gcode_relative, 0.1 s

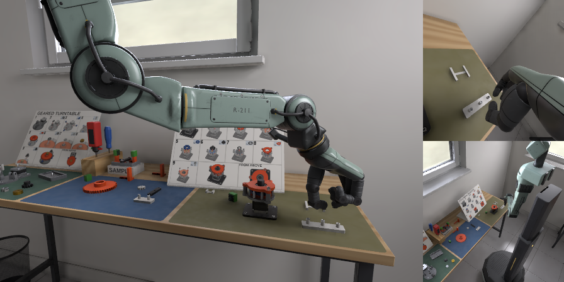R 462 -406 837, -1 1 -100, 61 -79 -1, 5, tips 22 39 129, 24 74 131, 8 52 90, -13 49 80. Base. Camera -147 -389 1096, 89 42 -17, 43 -90 -1

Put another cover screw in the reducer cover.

G91 G1 X-0.1 Y-1.1 Z-2.5 A0.0 B-0.1 C0.5 S5.5
